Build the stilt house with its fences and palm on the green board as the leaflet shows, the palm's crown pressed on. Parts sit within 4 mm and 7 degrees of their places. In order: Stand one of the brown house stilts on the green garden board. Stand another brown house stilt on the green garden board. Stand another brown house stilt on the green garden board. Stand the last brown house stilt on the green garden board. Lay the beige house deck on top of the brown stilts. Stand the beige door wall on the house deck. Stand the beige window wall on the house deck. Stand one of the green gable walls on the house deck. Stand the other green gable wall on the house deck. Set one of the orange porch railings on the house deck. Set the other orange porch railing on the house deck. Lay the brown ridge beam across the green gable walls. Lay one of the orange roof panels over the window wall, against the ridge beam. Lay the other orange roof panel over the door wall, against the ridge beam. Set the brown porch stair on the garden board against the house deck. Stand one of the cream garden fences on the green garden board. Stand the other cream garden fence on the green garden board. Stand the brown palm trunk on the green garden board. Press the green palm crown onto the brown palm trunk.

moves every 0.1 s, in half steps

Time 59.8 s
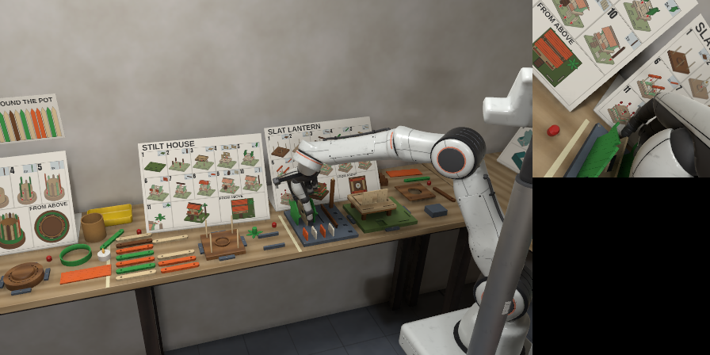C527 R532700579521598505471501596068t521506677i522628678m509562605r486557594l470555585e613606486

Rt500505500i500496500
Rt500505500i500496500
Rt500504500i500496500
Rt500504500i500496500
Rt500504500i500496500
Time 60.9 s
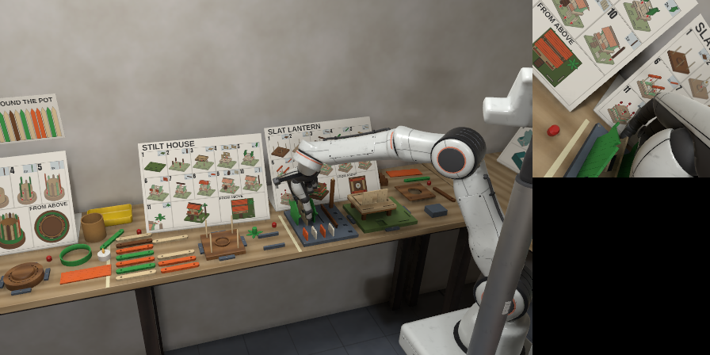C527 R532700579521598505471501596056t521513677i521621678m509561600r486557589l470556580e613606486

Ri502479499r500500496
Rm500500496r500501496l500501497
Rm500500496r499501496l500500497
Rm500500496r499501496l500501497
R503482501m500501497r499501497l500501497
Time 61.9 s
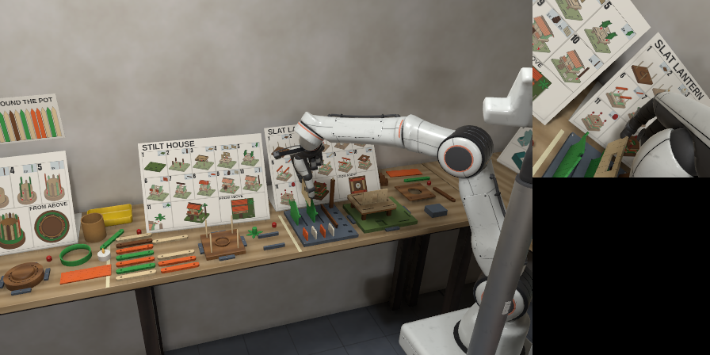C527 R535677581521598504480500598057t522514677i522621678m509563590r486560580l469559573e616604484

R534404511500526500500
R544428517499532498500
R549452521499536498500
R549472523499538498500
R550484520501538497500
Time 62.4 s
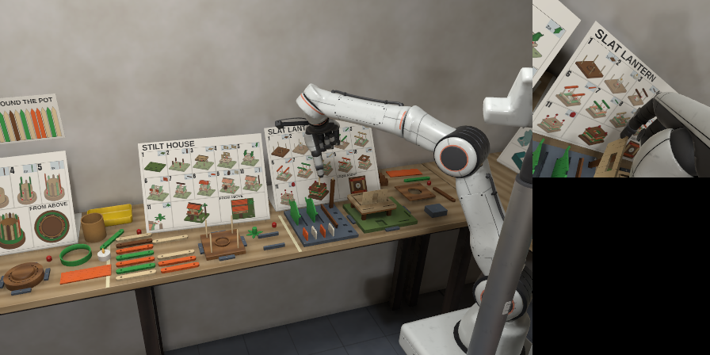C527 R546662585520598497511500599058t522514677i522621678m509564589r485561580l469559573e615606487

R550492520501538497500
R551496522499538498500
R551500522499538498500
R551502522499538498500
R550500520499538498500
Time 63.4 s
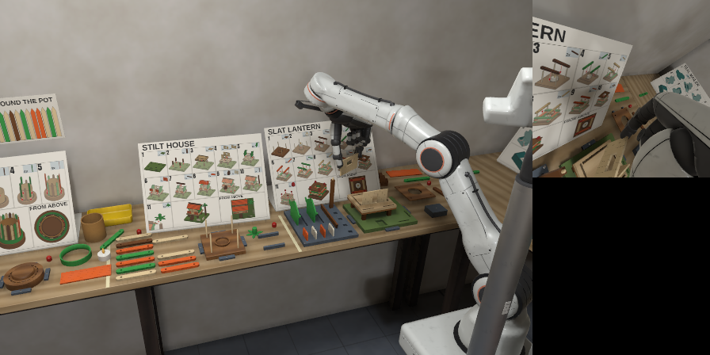C527 R572661596513598486574500567058t522514677i522621678m509564589r485561580l469559573e610614502

R551508522499538498500
R553518521499538498500
R552532519499538498500
R549556518499534498500
R544582517499530498500
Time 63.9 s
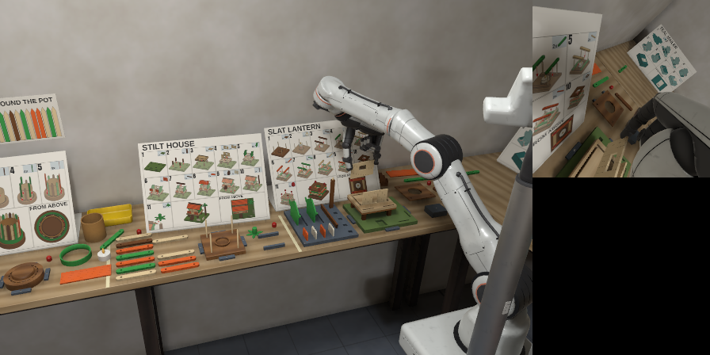C527 R585671601508598482592500539058t522514677i522621678m509564589r485561580l469559573e610620511

R534586511499522498500
R522572506499514498500
R512544500500508500500
R504520500
R502504499
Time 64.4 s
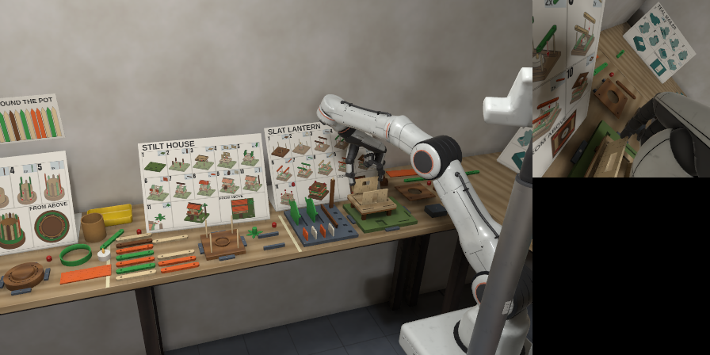C527 R589685603506598480596500529058t522514677i522621678m509564589r485561580l469559573e612622514

hold
R502498499
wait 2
R503500498
R503502498
R503510498
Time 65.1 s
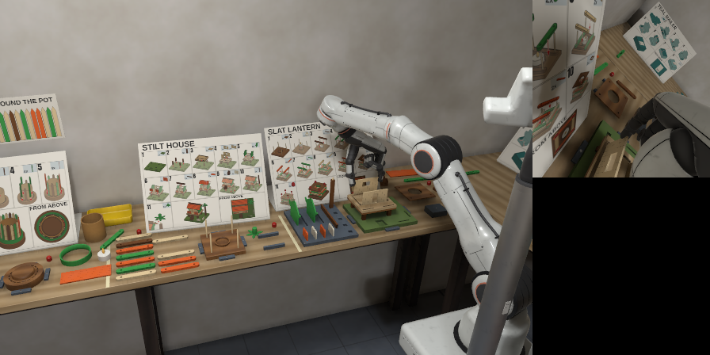C527 R589686603506598481596500530058t522514677i522621678m509564589r485561580l469559573e612622514

R502518499
R501514497500502500500
R501508497
hold
hold
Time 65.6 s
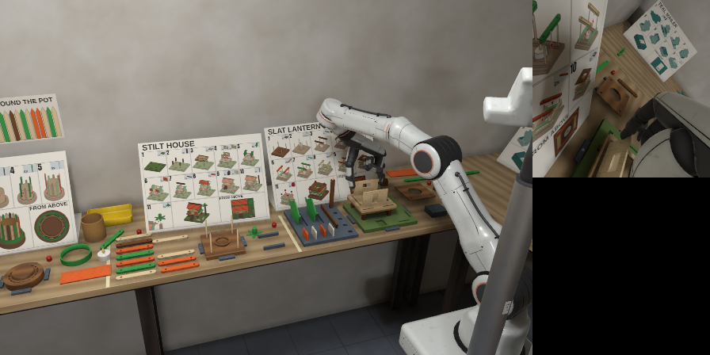C527 R589688602506598481596500529057t521514677i522621678m509564589r485561580l469559573e611622514

hold
R502500499
R501494502496500497500
R500490504492500498500
R500492504492500498500
R502494503492500498500
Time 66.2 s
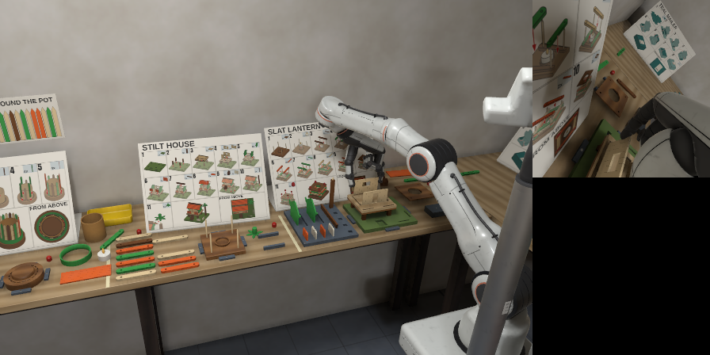C527 R588687603508597476596499529058t521514677i522621678m509564589r485561580l469559573e610626517

R501498502495500498500
R502498499497500499500t503521498
R502498499
hold
hold
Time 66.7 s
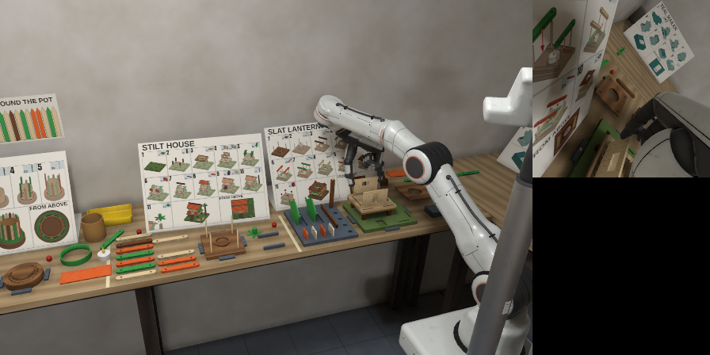C527 R588687604509596474596499529058t523514677i522621678m509564589r485561580l469559573e609629519

hold
R503500496500498500500
R504502495
R503504496500498500500
R503508496
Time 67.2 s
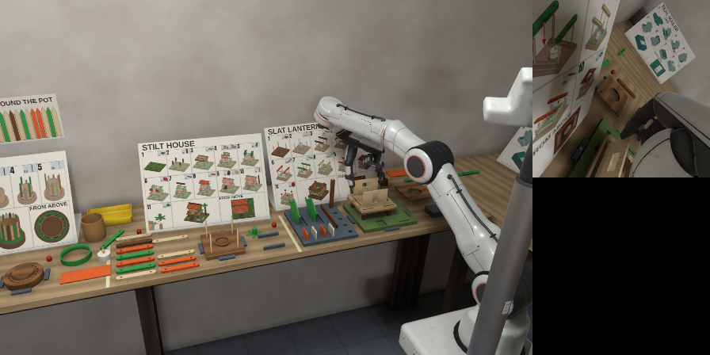C527 R589688603509596474595499530058t523514677i522621678m509564589r485561580l469559573e609628519

R501508497t500521498
R502502499
hold
hold
hold
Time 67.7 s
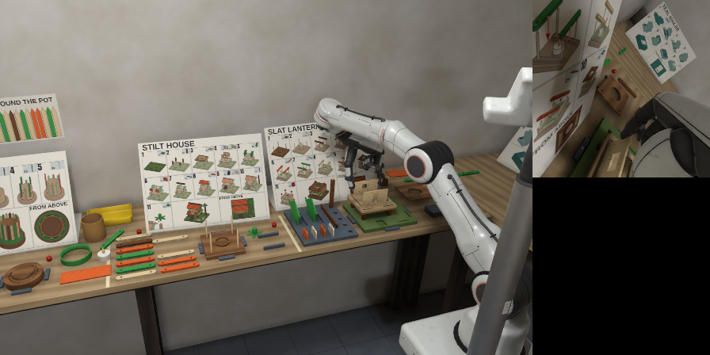C527 R589689603509596473595499530058t522514677i522621678m509564589r485561580l469559573e609628519

R502504499
R502508499
hold
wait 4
Rt500510500i500489500
Rt500499500i500499500
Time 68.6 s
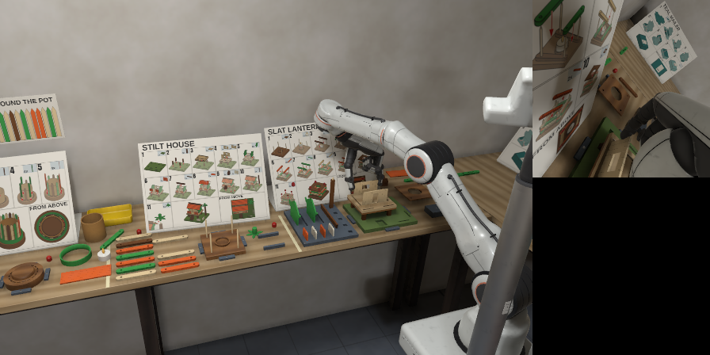C527 R589690603509596474595499530058t522514677i522621678m509564589r485561580l469559573e609628519

Ri500501500
Rt500499500i500502500
Rt500499500i500502500
Rt500498500i500502500
Rt500493500i500506500m500498506r500500504l501498503
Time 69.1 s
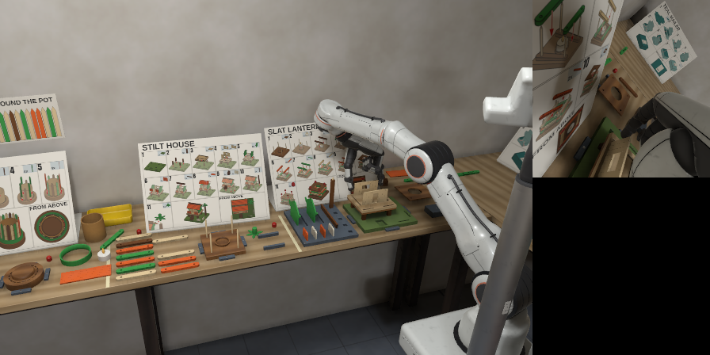C527 R588690603509596473595499530063t522511677i522625678m509564589r485561580l469559573e609628519

Ri500505500m500497510r500499506l501496505
Rt500496500i500501500m500497511r501495507l500499506
Rm500500509r500498508l500499504
Rm500501506r500501505
Rm500501504r500501505l501500502
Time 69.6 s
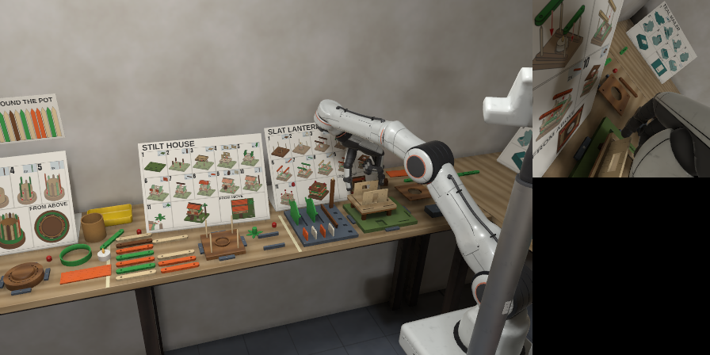C527 R588690603509596474595499530068t522505677i522627678m509562604r486559590l469556580e609628519

R503488498r500500503l501500502
R503470498l501500502
R502458499r500499502l500500502
R502460499r500499501l500500503
R502474499
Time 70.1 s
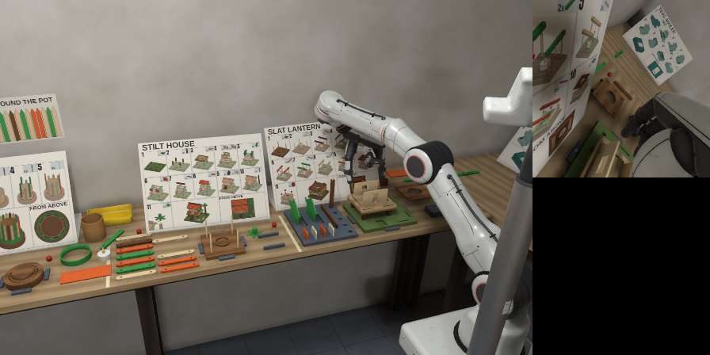C527 R588682603509596474595499530068t522505677i522627678m509562605r486557594l469556583e609628519

R502488499
R502496499500500500500
Rl501499501
R503498496
hold
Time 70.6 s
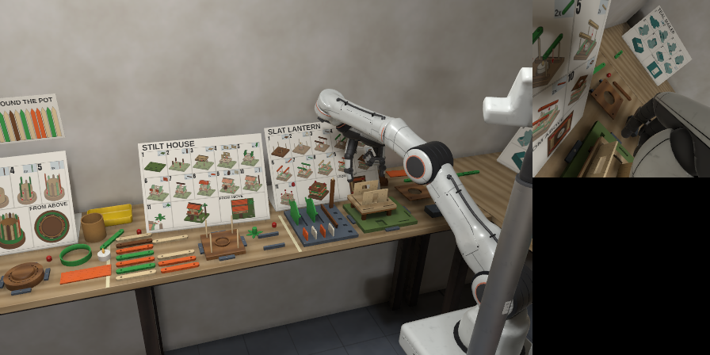C527 R588681603509596474595499530068t522505677i522627678m509562605r486557594l470555585e609628519

hold
R497496495500490500500t500506500i500495500
R493494488500480500500t500511500i500489500
R486488480502472499500t500512500i500489500
R485486478502466499500t500511500i500489500
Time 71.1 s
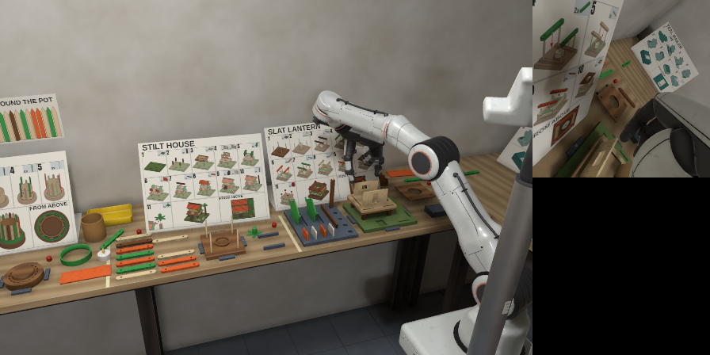C527 R587680601513596475590499543054t522515677i522618678m509562605r486557594l470555585e610623514

R483486478503464501500t500510500i500488500
R483488478503464501500t500510500i500488500
R483488478503464501500t500509500i500488500
R483488478502464499500t500509500i500488500
R483488478500464500500t500510500i500487500
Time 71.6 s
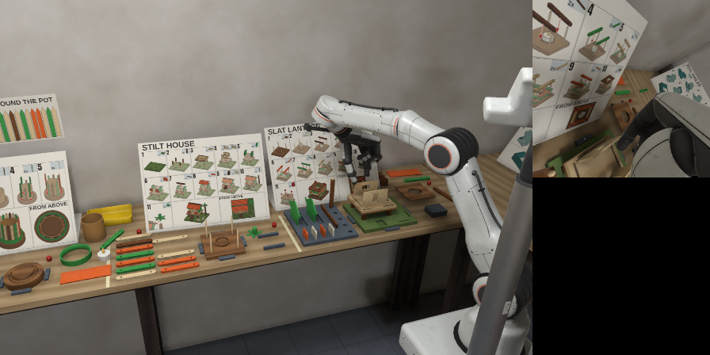C527 R582677595522596482568498574028t522531677i522598678m509562605r486557594l470555585e614612500

R482490480501464502500t500510500i500487500
R483492482503464501500t500511500i500494500
R482492480503464501500t500507500
R485492481501464502500t500504499i501493498m500500499r500500499l500500499
R486492483501464502500t500501500i500498500m500500501r500501500
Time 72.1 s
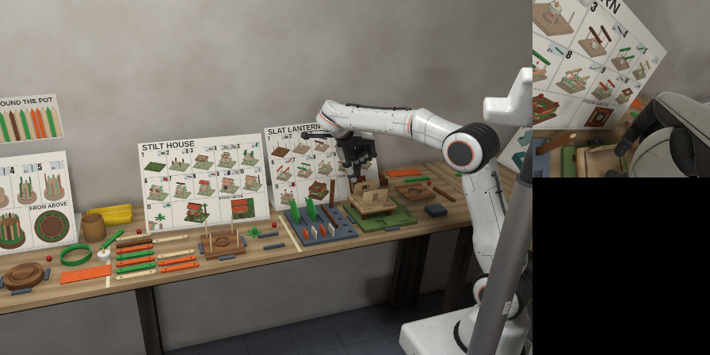C527 R577676591527596491538498592009t522543676i523585678m509562605r486557594l470555585e621604489

R483492482501464502500i500499500r500501500
R483492482501464502500t500508498i500494498m500500498r500500498l500501498
R484494484502464503500t499502500i499501500m499500500r500499500l500500501
R485496486502466503500t500503499i500498499l501500501
R483496487503464501500t500506499i501494499m500500497r500501498l501500498
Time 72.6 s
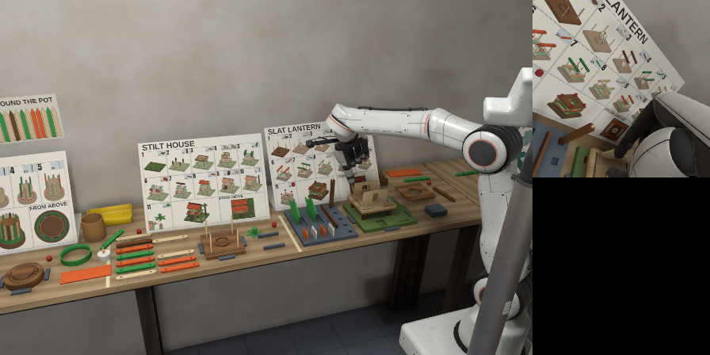C527 R571675587528596501505497600005t522547676i522583677m508562605r486557593l470555585e628600480

R483496487501464502500t500500501i500502501m500500501r500501500l501500500
R483496487501464502500t500501500i500501500m501500500
R484496488501464502500t500496501i499506501m500500502l500500502
R484498488502464503500
R484498488502464503500i499503501
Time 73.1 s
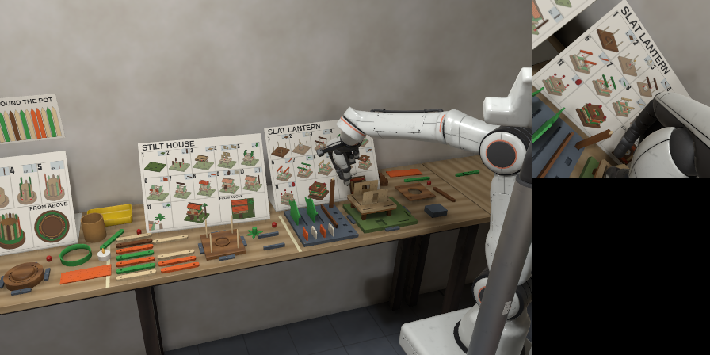C527 R566675584525596512469496595006t522547676i522585678m509562605r486558593l470555585e635597474

R484498488499464503500
R485498490499464503500
R485498490501464502500
R485498490501464502500
R485498490499464503500
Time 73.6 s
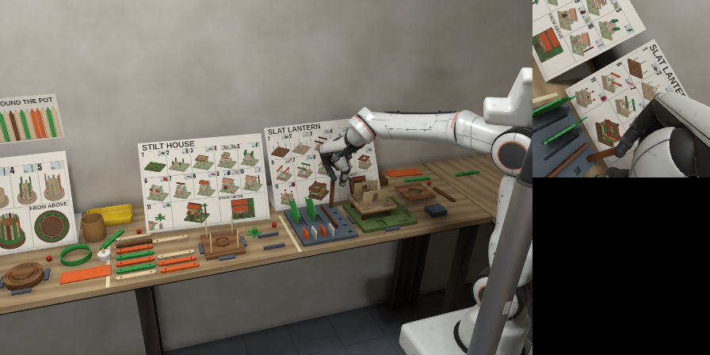C527 R560675582520596520438496579006t522546676i522586678m509562605r486558593l470555585e639596469

R483500491499464503500
R484502493499464503500
R484504493499464503500
R485506494499464503500
R484508495499464503500
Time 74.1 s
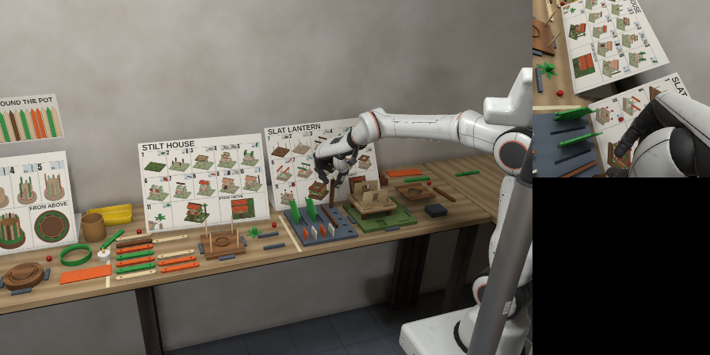C527 R554677580511596526415495553006t522546676i522586678m509562605r486558593l470555585e640596469

R482512496497464504500
R482514496497464504500
R483516498499464503500
R482516501499462503500
R480520502497464504500
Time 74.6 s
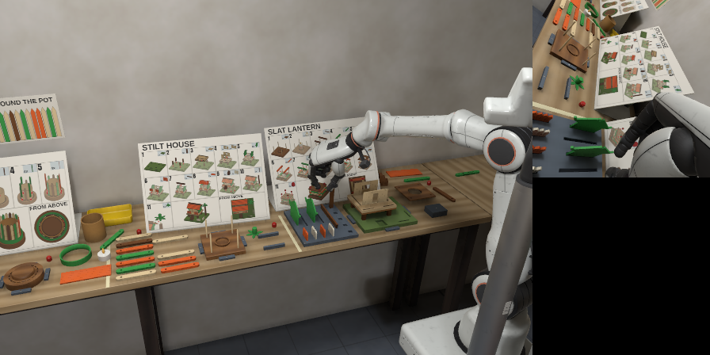C527 R548681580500596527402494521006t522546676i522586678m509562605r486558593l470555585e637597475

R480522502497464504500
R480524502498464501500
R480524505498462501500
R480524505497464504500
R481524504497466504500
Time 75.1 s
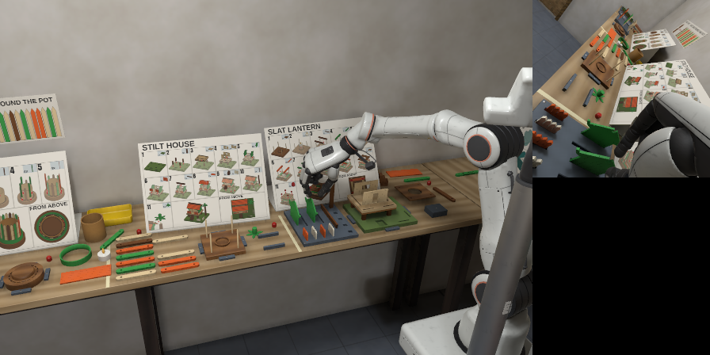C527 R541688581489596525401493486006t522546676i522586678m509562605r486558593l470555585e631601487

R488528502498472501500
R492530502498482501500
R496520500498492501500
hold
hold
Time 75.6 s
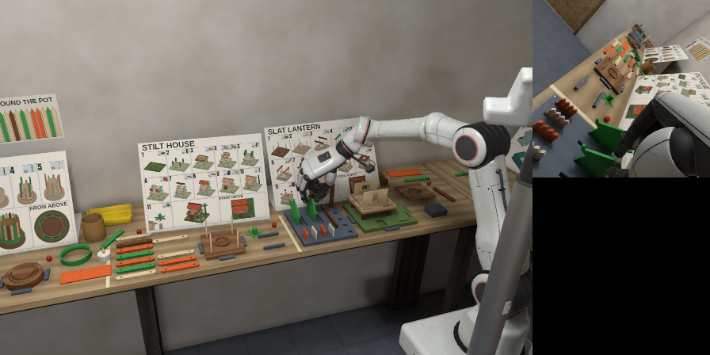C527 R539693581486597522404492475006t522546676i522586678m509562605r486558593l470555585e628604494

R503498498
hold
hold
R502510499t500505500i501495500
R502520499
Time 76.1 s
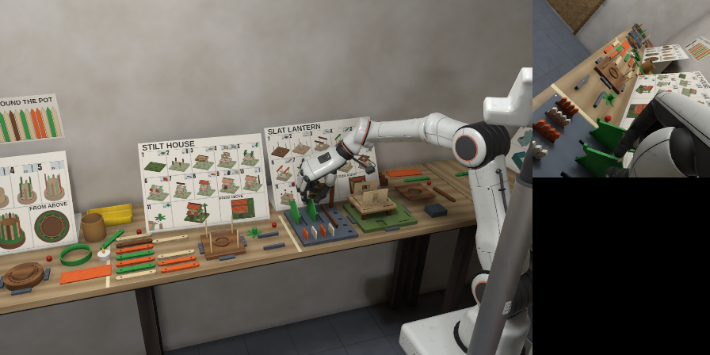C527 R539695581486597522403492475003t522549676i523584678m509562605r486558593l470555585e628604494

R502514499i500495500
Rt499504500i500495500
R503498496i500495500
Rt500504500i501495500
R502498499t500504500i501495500
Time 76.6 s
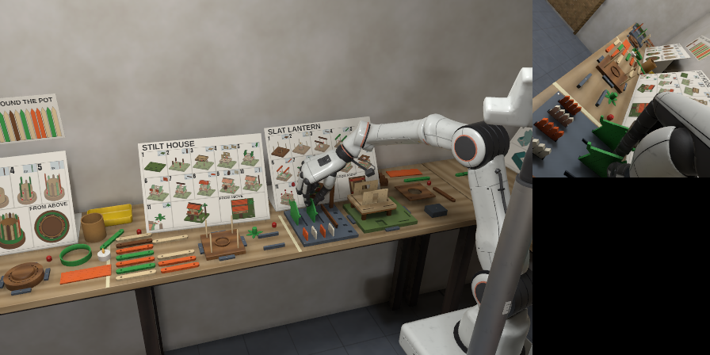C527 R539696581486597522403492475000t521554677i523577679m509562605r486558593l470555585e628604494

Rt501500500i500499500
Rt501504499i501495498m500500499r500500499l500500499
Rt501508497i501491496m500500496r500500496l501500496
R503494498t501511496i502489496m500500495
R506470499m500500495r500500496l501501496
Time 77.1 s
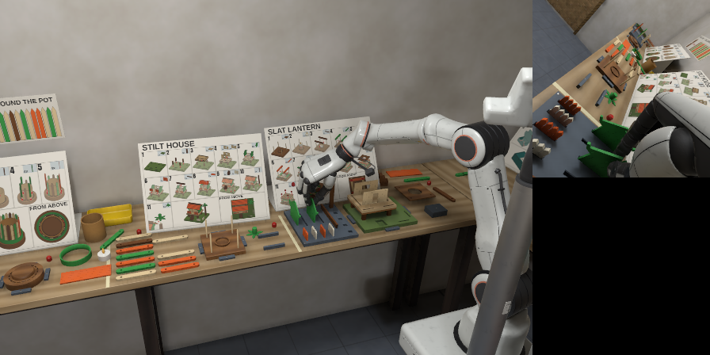C527 R540695581486597522403492475000t522555676i523575678m509562601r486557590l470556581e628604494

R512440500m500500496r500500496l501501496
R526418506503500501500m500500496r500500496
R543406510m500500496r499501496l500501497
R553402512500502500500m500500496r499501496l500501497
R554404511498502501500m500500496r499501496l500501497
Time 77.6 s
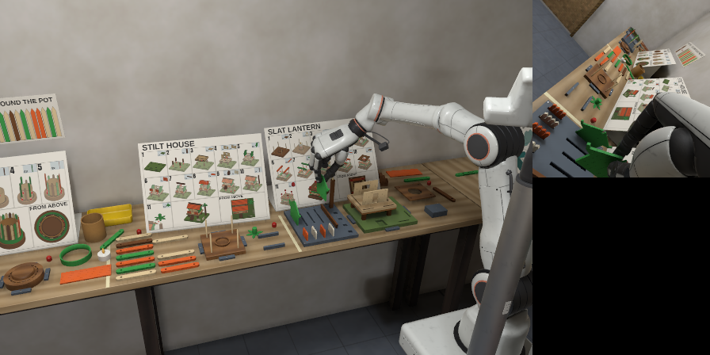C527 R549672583486596524403491476000t522555676i524575678m509562594r486558584l470558576e633601489

R563414515498502501500m500500496r500501496l500501497
R577428519500502500500m500501496l500501497
R591450522500504500500
R602470525500504500500t501510497m500502498r499502499l500501499
R606486525500504500500
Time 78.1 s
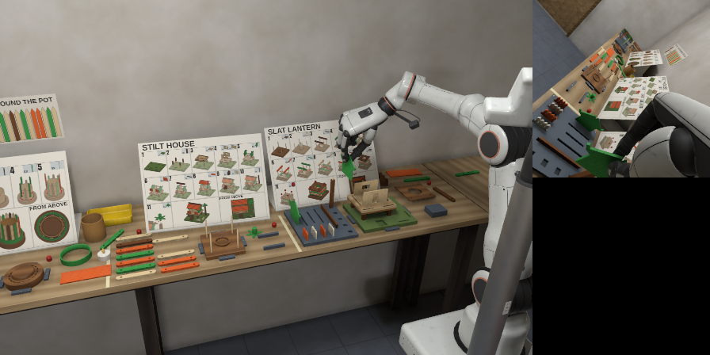C527 R572658589484596525403490478000t522555676i524575678m509564590r486560580l469559572e639600486

R609494526501504502500
R609500526
R607504527500504500500
R603518524
R593536523499504498500
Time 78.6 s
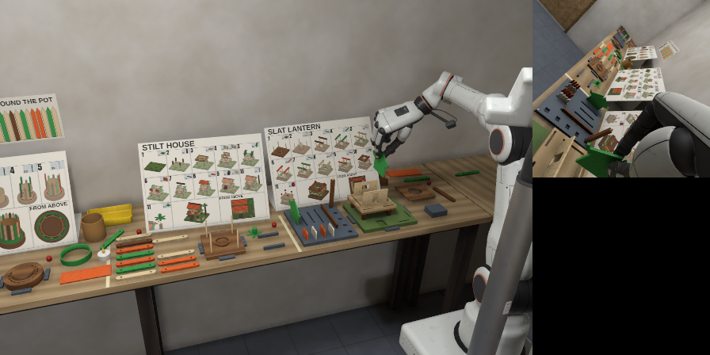C527 R600659596483595526403488481000t522555676i524575678m509564589r485560580l469560572e645600487

R562568516
R529592507501500497500
R509586500
R503562498
R501532497
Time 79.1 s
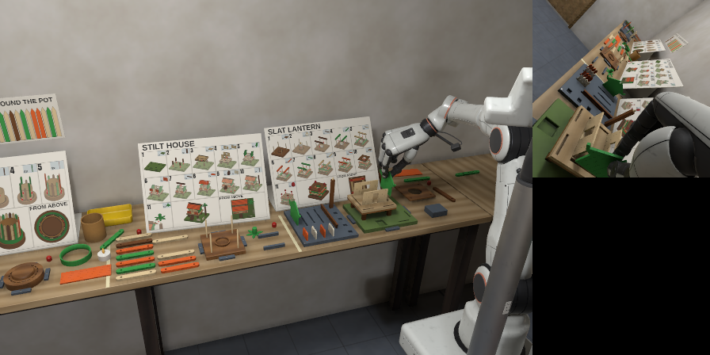C527 R606679597484595526402488481000t522555676i524575678m509564589r485560580l469560572e647601490

R501512497
hold
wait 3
R499498498
hold
hold
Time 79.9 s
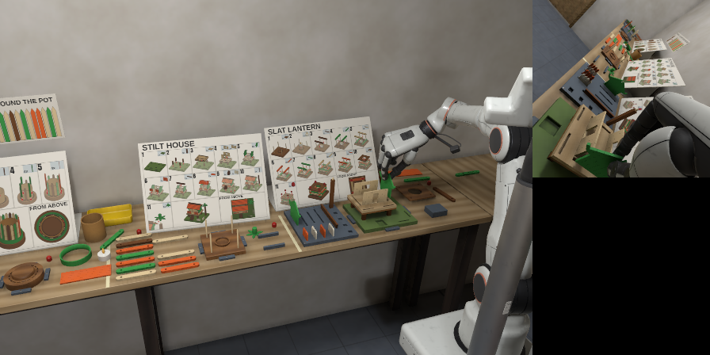C527 R606680597484595526402489481000t522555676i524575678m509564589r485560580l469560572e647601490

R501500497
hold
hold
R496502497500496500500
R491506496500490500500
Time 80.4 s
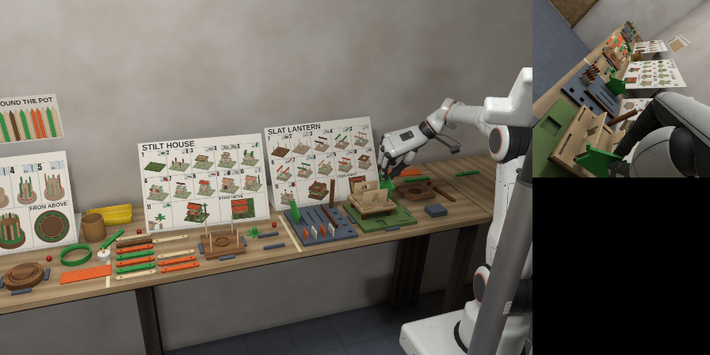C527 R605680597483595526403489479000t522555676i524575678m509564589r485560580l469560572e647601491

R492506498
R497504499
R501504497
R503506496
R503504496
